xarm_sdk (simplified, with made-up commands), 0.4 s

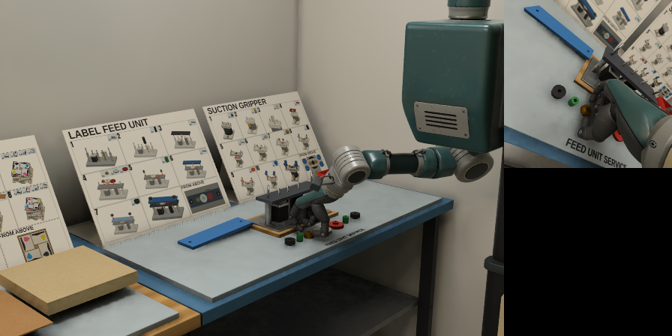R 432 -30 15, 1 0 -100, 100 -1 1, 20, tips 16 23 106, 17 72 108, 6 43 74, -10 40 66, -21 39 59. Base. Camera -529 1175 597, 67 -70 -26, -72 -69 0
arm.set_servo_cartesian([431.7, -30.0, 14.7, 179.6, 0.0, 89.4])
arm.set_gripper_position(177)
arm.move_thumb(16.3, 22.6, 106.1)
arm.move_index(16.7, 71.6, 107.9)
arm.move_middle(6.0, 43.5, 74.4)
arm.move_ring(-9.8, 40.0, 66.0)
arm.move_little(-21.4, 39.2, 59.3)
base.move(0.0, 0.0, 0.0)

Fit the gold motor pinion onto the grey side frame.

arm.set_servo_cartesian([431.8, -30.0, 8.4, 179.6, 0.0, 89.4])
arm.set_gripper_position(171)
arm.move_thumb(16.8, 23.6, 106.1)
arm.move_index(16.8, 70.5, 107.8)
arm.move_middle(6.0, 43.7, 74.4)
arm.move_ring(-9.9, 40.5, 66.1)
arm.move_little(-21.2, 38.8, 59.4)
base.move(-0.1, 0.0, 0.0)
